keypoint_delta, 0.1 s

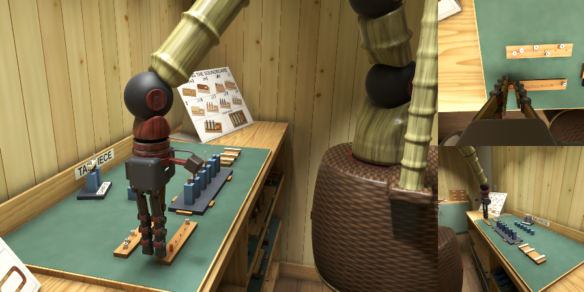R -118 387 648, 0 100 0, 27 0 96, 15. Camera 444, 0 29 96, 100 0 0

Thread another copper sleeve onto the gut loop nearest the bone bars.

R500508500
